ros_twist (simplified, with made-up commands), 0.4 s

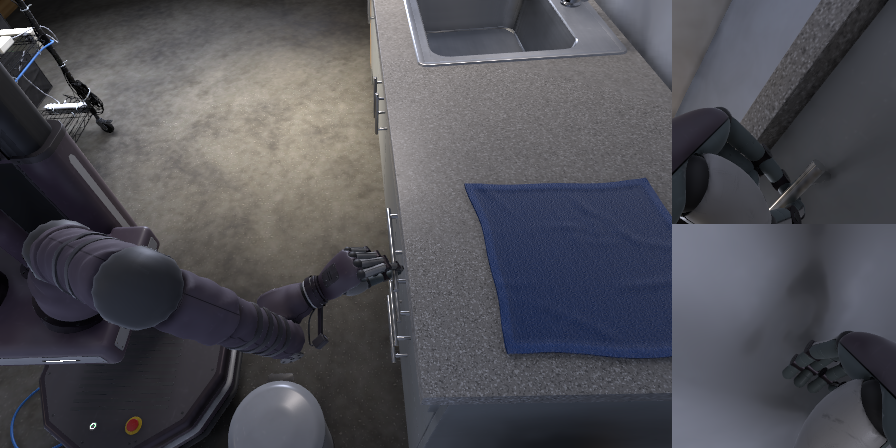R 375 -55 1156, 29 95 -9, 86 -30 -41, 114, tips 15 -24 137, 21 109 141, 4 109 141, -13 110 136, -28 111 118. L 51 803 791, -33 90 -28, 0 -30 -95, 0, tips 16 -40 138, 16 -49 140, 7 -36 68, -9 -35 60, -22 -34 54. Camera 466 734 1489, -61 -6 -79, 0 100 -7

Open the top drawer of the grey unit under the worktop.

right_twist: {linear: {x: 0.000, y: -0.002, z: 0.000}, angular: {x: 0.00, y: 0.00, z: 0.00}}
right_gripper: {position: 0.114}
right_thumb: {thumb_x: 0.000, thumb_y: 0.000, thumb_z: 0.000}
right_index: {index_x: 0.000, index_y: 0.000, index_z: 0.000}
right_middle: {middle_x: 0.000, middle_y: 0.000, middle_z: 0.000}
right_ring: {ring_x: 0.000, ring_y: 0.000, ring_z: 0.000}
right_little: {little_x: 0.000, little_y: 0.000, little_z: 0.000}
left_twist: {linear: {x: 0.000, y: -0.179, z: 0.003}, angular: {x: -0.03, y: 0.09, z: 0.28}}
left_gripper: {position: 0.000}
left_thumb: {thumb_x: 0.000, thumb_y: 0.000, thumb_z: 0.000}
left_index: {index_x: 0.000, index_y: 0.000, index_z: 0.000}
left_middle: {middle_x: 0.000, middle_y: -0.005, middle_z: -0.004}
left_ring: {ring_x: 0.000, ring_y: -0.005, ring_z: -0.005}
left_little: {little_x: -0.003, little_y: -0.002, little_z: -0.002}
